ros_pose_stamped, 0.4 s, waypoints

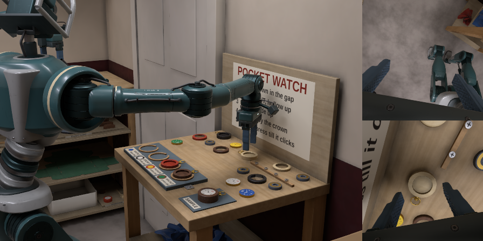R 604 -371 54, 0 0 -100, -94 -34 0, 69. L 264 322 289, 0 0 -100, 0 -100 0, 110. Base. Camera -551 -1231 564, 67 69 -29, 72 -70 -1
right_pose: {position: {x: 0.6039, y: -0.3709, z: 0.0538}, orientation: {x: -0.818, y: 0.576, z: 0.000, w: 0.001}}
right_gripper: {position: 0.0690}
left_pose: {position: {x: 0.2640, y: 0.3223, z: 0.2892}, orientation: {x: -1.000, y: 0.000, z: 0.000, w: 0.000}}
left_gripper: {position: 0.1100}
base: {forward: 0.0000, left: 0.0000, turn_left: 0.000}

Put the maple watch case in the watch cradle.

right_pose: {position: {x: 0.6047, y: -0.3710, z: 0.0199}, orientation: {x: -0.818, y: 0.576, z: 0.000, w: 0.001}}
left_pose: {position: {x: 0.2639, y: 0.3223, z: 0.2892}, orientation: {x: -1.000, y: 0.000, z: 0.000, w: 0.000}}
